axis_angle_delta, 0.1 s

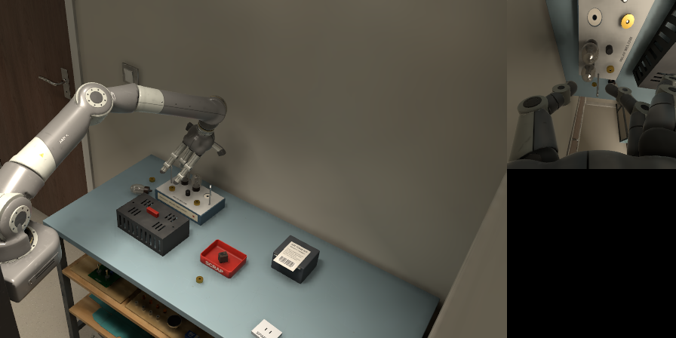R 758 -173 186, 14 34 -93, -98 20 -7, 50, tips 0 -38 175, 30 121 160, 0 36 178, -30 124 157. Base. Camera -629 -861 1272, 78 25 -58, 37 -93 9

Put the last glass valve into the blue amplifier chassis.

position: -0.9 3.1 0.3; rotation: -0.96 -0.07 0.28 12.6; gripper: 5.1; thumb: 0.0 0.0 0.0; index: 0.0 0.4 -0.4; middle: 0.0 0.1 0.0; ring: 0.0 0.0 0.0
base: 0.0 0.0 0.0
